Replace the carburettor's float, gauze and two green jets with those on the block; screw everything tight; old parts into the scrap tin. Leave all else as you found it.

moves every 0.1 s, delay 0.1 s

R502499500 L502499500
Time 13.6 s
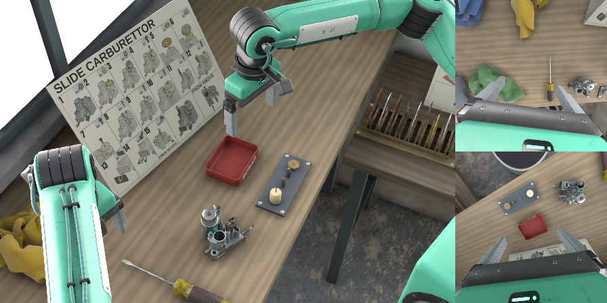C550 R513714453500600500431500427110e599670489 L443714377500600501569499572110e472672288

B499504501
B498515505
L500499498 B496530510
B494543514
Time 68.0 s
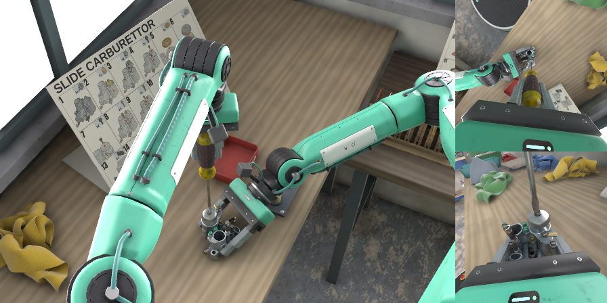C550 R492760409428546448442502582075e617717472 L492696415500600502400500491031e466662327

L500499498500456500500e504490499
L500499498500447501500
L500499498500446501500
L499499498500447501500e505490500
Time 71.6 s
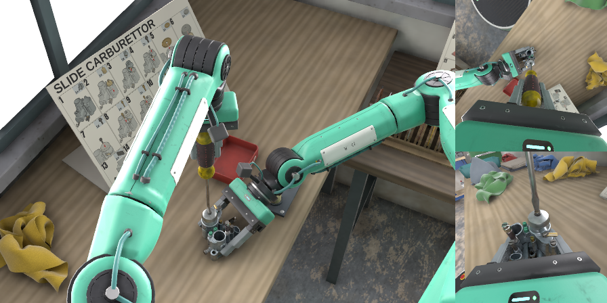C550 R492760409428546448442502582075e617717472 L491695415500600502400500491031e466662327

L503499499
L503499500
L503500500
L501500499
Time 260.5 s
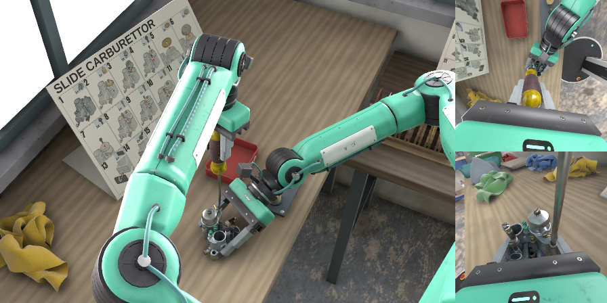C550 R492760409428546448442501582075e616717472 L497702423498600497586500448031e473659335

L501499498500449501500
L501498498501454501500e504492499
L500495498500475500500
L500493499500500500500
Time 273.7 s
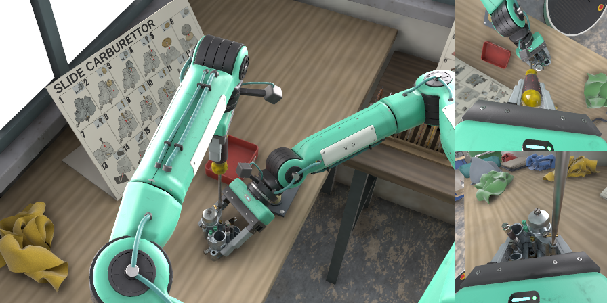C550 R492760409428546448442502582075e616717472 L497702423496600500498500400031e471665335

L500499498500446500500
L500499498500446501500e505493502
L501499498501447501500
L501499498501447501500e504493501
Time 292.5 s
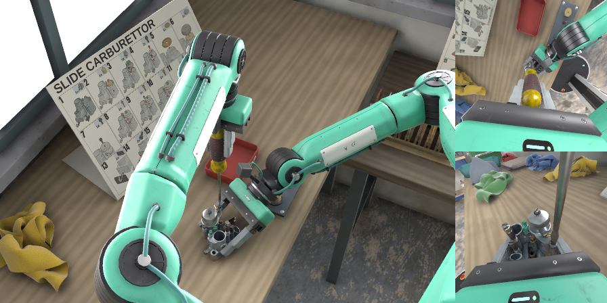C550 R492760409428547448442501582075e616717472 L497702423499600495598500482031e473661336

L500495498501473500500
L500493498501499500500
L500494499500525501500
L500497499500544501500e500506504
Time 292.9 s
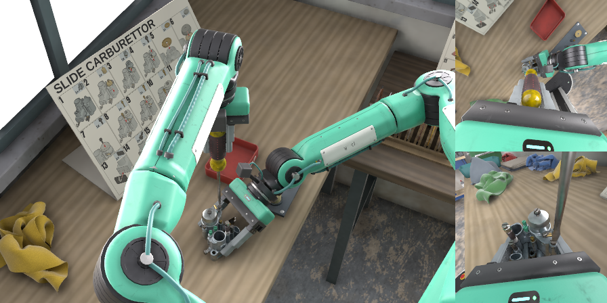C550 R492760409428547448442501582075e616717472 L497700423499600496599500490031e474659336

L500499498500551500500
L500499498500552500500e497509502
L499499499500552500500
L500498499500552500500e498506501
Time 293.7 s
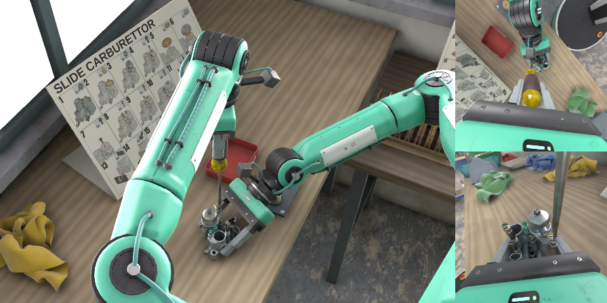C550 R492760409428547448442502582075e616717472 L496700423496600501491500400031e471666336

L501500499500553500500e497508500
L500501498500553500500
L500499498500552500500
L501500499500552500500e497508499
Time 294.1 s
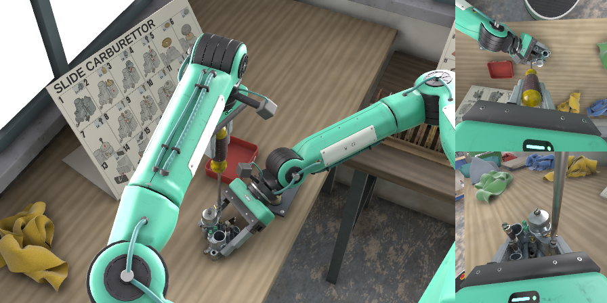C550 R492760409428547448442501582075e616717472 L496700423497600503423500437031e469669336

L501500499500553500500
L501499498500549500500
L500500498500530500500
L501501499500511500500
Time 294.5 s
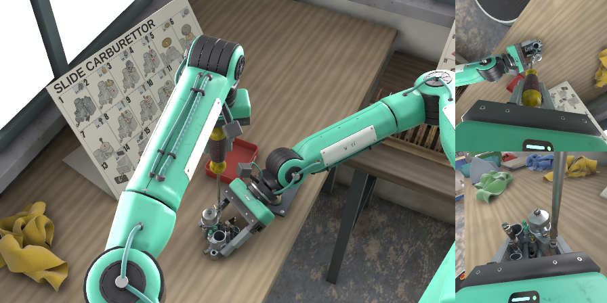C550 R492760409428547448442501582075e616717472 L497701423500600504400500497031e468672336

hold
L503499499
L503499499
L503500500
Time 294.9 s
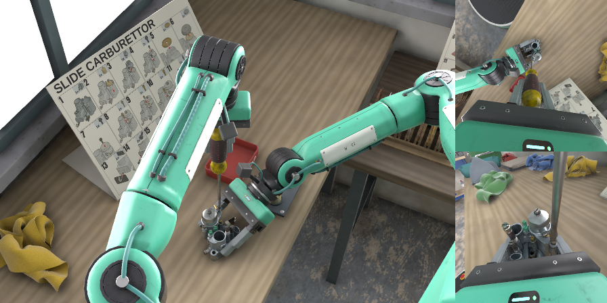C550 R492760409428547448442501582075e616717472 L497701423499600504400499498031e469672336

L501500499
L499501498501500499500
L499500498501500498500
hold
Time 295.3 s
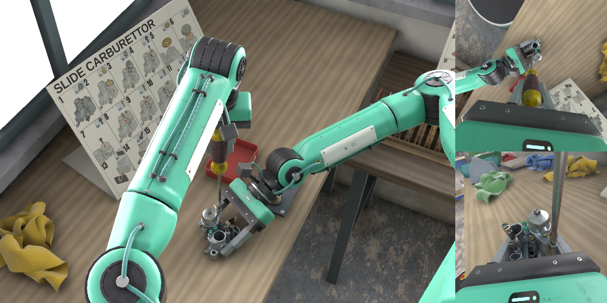C550 R492760409428547449442501582075e616717472 L497702423500600505400500498031e468673336

hold
L500499498501478500500e501495500
L499499498501455499500
L499499498501447499500e502493500
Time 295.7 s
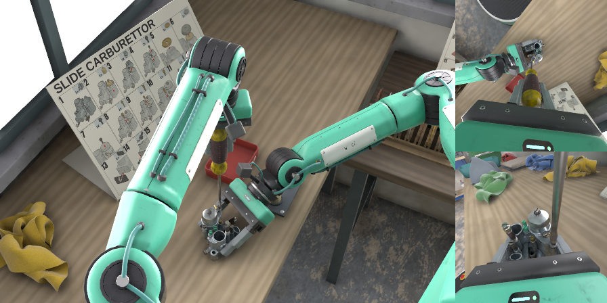C550 R492760409428547448442501582075e616717472 L497702423499600505406500466031e468671335

L500499498500447500500
L501499498500446500500
L500499498500446500500e504493501
L500499498501446499500
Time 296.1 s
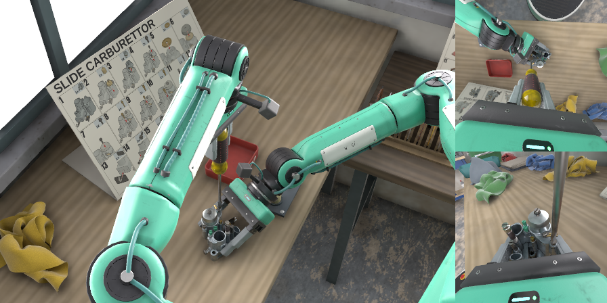C550 R492760409428547448442501582075e616717472 L497702423496600502459500409031e470668336

L500499498501447500500
L501499499500447500500e506493503
L500499499500446500500
L501499498501446500500
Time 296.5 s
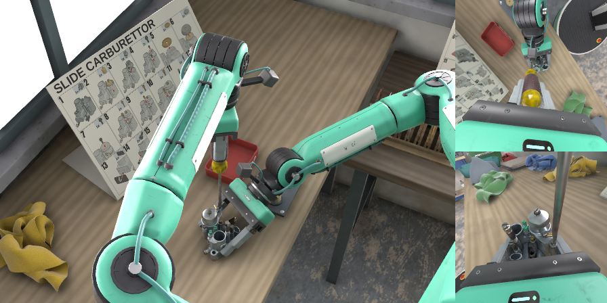C550 R492760409428547448442501582075e616717472 L497702423496600498538500407031e472664336

L501499498501446500500e503494500
L500499498501447500500
L501499498501447500500e503493500
L500499499501446500500
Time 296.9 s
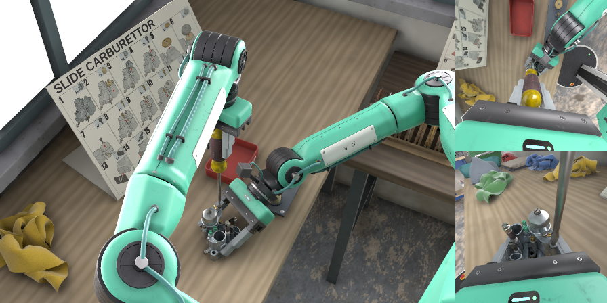C550 R492760409428547448442502582075e616717472 L497702423499600496593500463031e473661336

L500498499500450500500
L500495499500473500500
L501493498501500500500
L500494497501525500500e501499501
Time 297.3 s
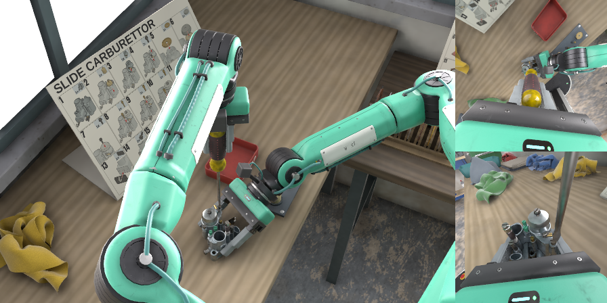C550 R492760409428547448442501582075e616717472 L497700423500600496600500503031e473660336

L499497498500543500500e501503503
L500498499500551501500
L500499499500553501500
L500499498500552500500e498506502
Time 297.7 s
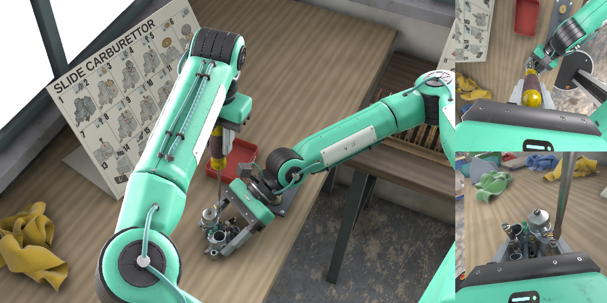C550 R492760409428547448442501582075e616717472 L497700423497600497577500437031e473662336

L500499498500552500500
L500499499500552500500
L500499499500552500500e497508501
L500499499500552500500
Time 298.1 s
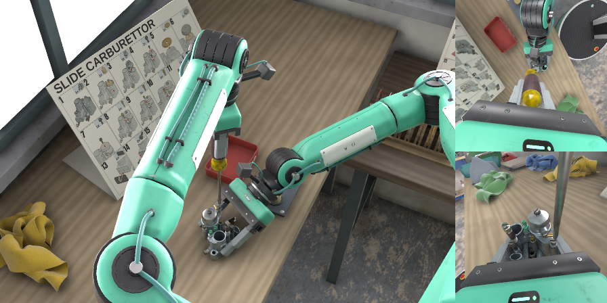C550 R492760409428547448442501582075e616717472 L496700423496600500510500401031e471665336

L500499499500553500500
L500500499500553500500e497508500
L500500499500552500500
L501499498500552500500
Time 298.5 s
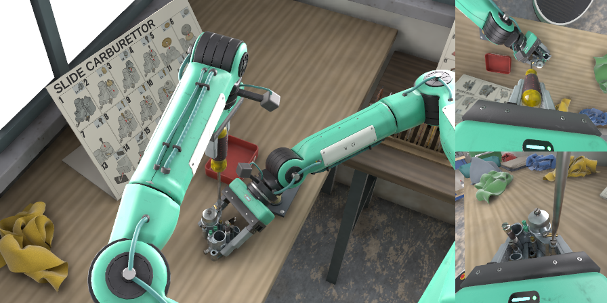C550 R492760409428547448442501582075e616717472 L496700423497600503436500423031e470668336

L501500498500552500500e497509501
L501500499500553500500
L501500499500549500500e498508500
L501501498500531499500
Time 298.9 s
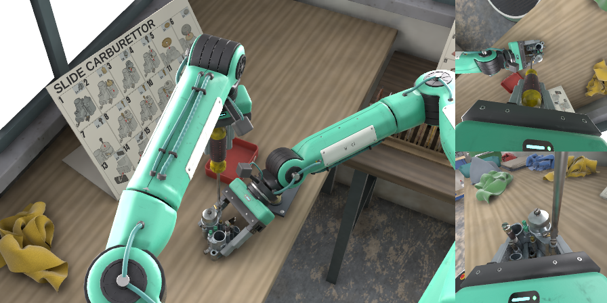C550 R492760409428547448442501582075e616717472 L497701423499600504401500489031e469672336

hold
L501499499
L502499500
L503499500
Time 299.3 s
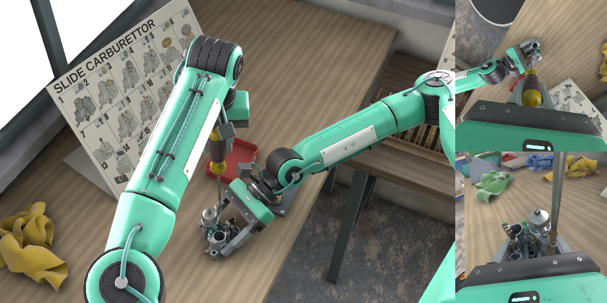C550 R492760409428546448442501582075e616717472 L497701423500600504400500498031e469672336

L503499499501500500500
L501500498
L499501498
hold
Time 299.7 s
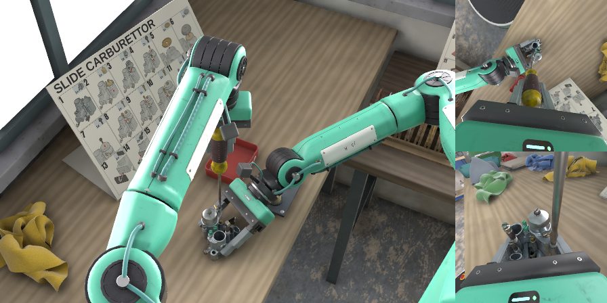C550 R492760409428547449443501582075e616717472 L497702423500600505400500498031e468672336

hold
hold
L500499498500478500500
L500499498500455500500e502494500
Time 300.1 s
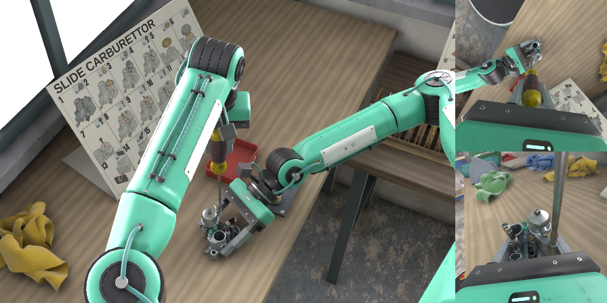C550 R492760409428547449442501582075e616717472 L497702423499600505401500485031e468672336

L500499498500447500500
L500499498500447500500e504492501
L500499498500447500500
L500499498501446500500
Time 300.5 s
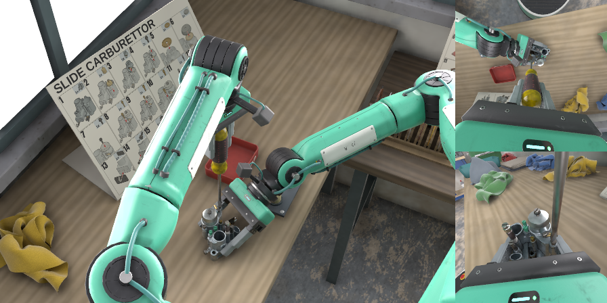C550 R492760409428546448442501582075e616717472 L497702423496600503441500419031e470669336

L500499498501446500500e504494502
L500499498501446500500
L500499498501447500500e504493502
L500499498501447500500
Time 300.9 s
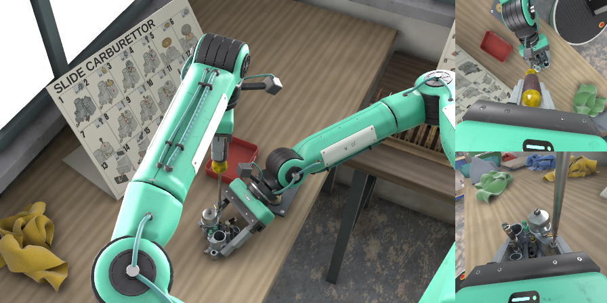C550 R492760409428547448442501582075e616717472 L497702423496600499518500402031e471666336

L500499498501446500500e504494502
L501499498501446500500
L501499499501447500500e504494501
L501499499501447500500
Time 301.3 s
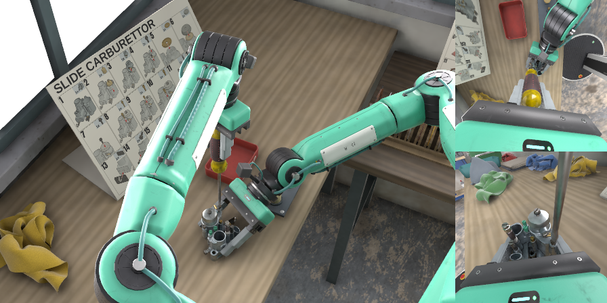C550 R492760409428547448442501582075e616717472 L497702423498600496583500445031e473663336

L501499499501446500500e503494500
L501498499501450500500
L500495499501473500500
L500493498501499500500
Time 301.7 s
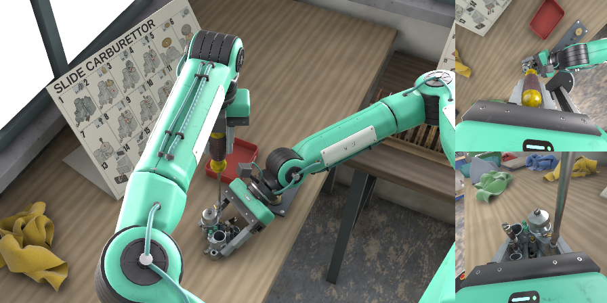C550 R492760409428547448442501582075e616717472 L497701423500600496600500506031e474660336

L500494498500525500500
L500497498500544500500e500504503
L500499499500551500500
L499498498500552500500
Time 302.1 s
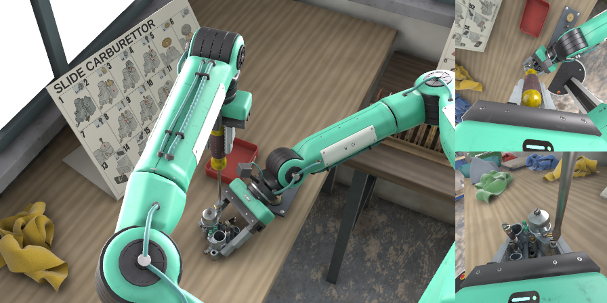C550 R492760409428547448442501582075e616717472 L497700423498600497588500453031e473661336

L499499498500552500500e498508503
L500499499500552501500
L500499499500552500500e498507501
L500499499500552500500
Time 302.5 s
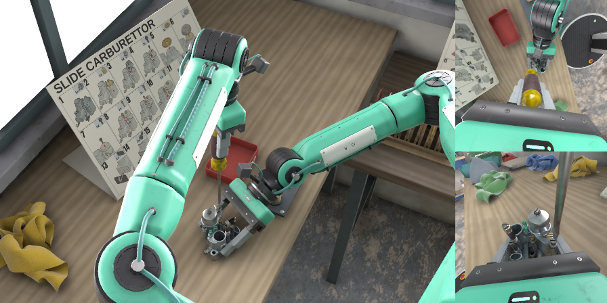C550 R492760409428547448442501582075e616717472 L497700423496600499530500404031e472664336

L500499499500553500500e497506500
L501499499500553500500
L501500499500552500500
L500500499500552500500e496510499
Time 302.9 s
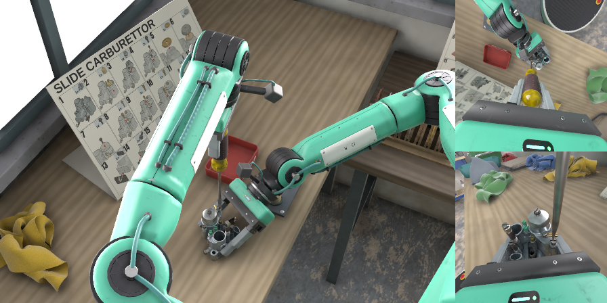C550 R492760409428547448442501582075e616717472 L497700423496600502453500412031e470668336

L500500498500553500500
L500500498500553500500e497508500
L501500499500552499500
L501499499500549499500
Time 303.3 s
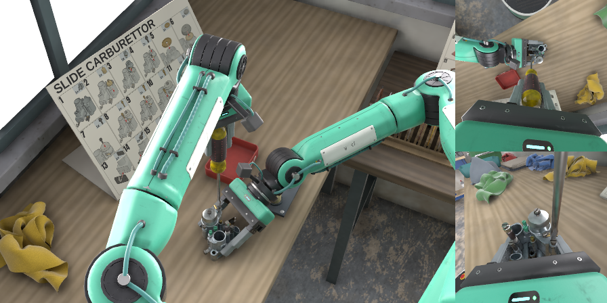C550 R492760409428547448442501582075e616717472 L497700423499600504404500471031e469671336

L501500498500531500500
L500500498
L501500499
L502499499
